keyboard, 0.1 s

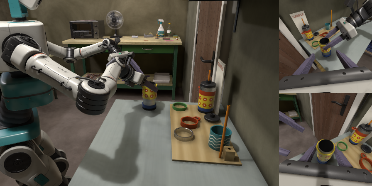R 48 374 984, 58 59 56, 70 0 -72, 73. L -32 336 1066, 58 56 -59, -72 0 -70, 95. Camera 489, 0 38 93, 100 1 0

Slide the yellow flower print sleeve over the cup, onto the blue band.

R> f10 x2
